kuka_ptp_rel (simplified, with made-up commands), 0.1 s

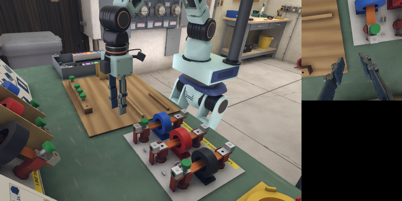R joints -15 38 3 88 -1 53 13, 559 168 129, 0 2 -100, -9 100 2, 42. Torso joints 412. Base. Camera 816 727 491, -50 -72 -48, -83 55 5

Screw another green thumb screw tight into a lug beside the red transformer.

PTP_REL {A1 4.10, A2 0.17, A3 1.59, A4 0.24, A5 -0.98, A6 -0.28, A7 -9.26}
